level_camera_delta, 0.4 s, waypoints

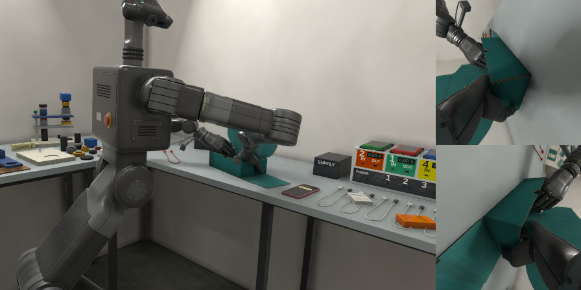R 188 368 1383, 65 70 30, -57 18 80, 3, tips 16 37 123, 20 56 126, 4 54 124, -12 51 120, -27 51 109. L 56 362 1552, 61 64 47, -58 -4 81, 11, tips 14 -33 125, 21 -58 126, 4 -59 126, -13 -58 122, -28 -57 109. Base. Camera 395, 1 19 98, 100 -5 0

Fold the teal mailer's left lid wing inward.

R490450492494519521528t499487501i501514499m500516501r500519501l498521500 L492437497491494503521t501510500i500489500m500489499r500489500l500485500 B500500500
